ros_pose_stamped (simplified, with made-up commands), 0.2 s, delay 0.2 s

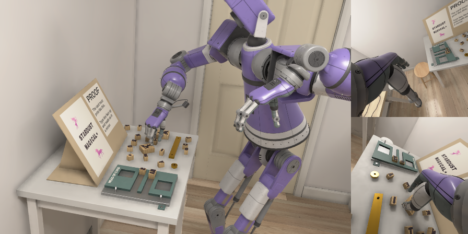R 382 -143 63, 0 -1 -100, 86 52 0, 20, tips 15 22 125, 15 71 126, 7 43 74, -10 41 66. L 269 359 363, 0 0 -100, -98 17 0, 96, tips 15 12 123, 21 -106 124, 4 -106 125, -13 -107 122. Base. Camera 824 1068 747, -36 -84 -40, -93 36 8
right_pose: {position: {x: 0.3823, y: -0.1433, z: 0.0629}, orientation: {x: 0.491, y: 0.871, z: -0.004, w: 0.003}}
right_gripper: {position: 0.0205}
right_thumb: {thumb_x: 0.0151, thumb_y: 0.0220, thumb_z: 0.1246}
right_index: {index_x: 0.0149, index_y: 0.0715, index_z: 0.1259}
right_middle: {middle_x: 0.0066, middle_y: 0.0434, middle_z: 0.0739}
right_ring: {ring_x: -0.0103, ring_y: 0.0406, ring_z: 0.0658}
left_pose: {position: {x: 0.2688, y: 0.3588, z: 0.3629}, orientation: {x: -0.643, y: 0.766, z: 0.000, w: 0.001}}
left_gripper: {position: 0.0960}
left_thumb: {thumb_x: 0.0151, thumb_y: 0.0120, thumb_z: 0.1231}
left_index: {index_x: 0.0211, index_y: -0.1057, index_z: 0.1242}
left_middle: {middle_x: 0.0040, middle_y: -0.1062, middle_z: 0.1253}
left_ring: {ring_x: -0.0125, ring_y: -0.1069, ring_z: 0.1215}
base: {forward: 0.0000, left: 0.0000, turn_left: 0.000}

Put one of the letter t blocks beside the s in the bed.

right_pose: {position: {x: 0.3561, y: -0.2154, z: 0.0562}, orientation: {x: 0.301, y: 0.954, z: -0.001, w: -0.001}}
right_thumb: {thumb_x: 0.0149, thumb_y: 0.0218, thumb_z: 0.1247}
right_index: {index_x: 0.0148, index_y: 0.0712, index_z: 0.1259}
right_middle: {middle_x: 0.0065, middle_y: 0.0431, middle_z: 0.0737}
right_ring: {ring_x: -0.0103, ring_y: 0.0406, ring_z: 0.0657}
left_pose: {position: {x: 0.2688, y: 0.3589, z: 0.3629}, orientation: {x: -0.643, y: 0.766, z: 0.000, w: 0.002}}
left_index: {index_x: 0.0211, index_y: -0.1056, index_z: 0.1242}
base: {forward: -0.0001, left: -0.0001, turn_left: 0.000}
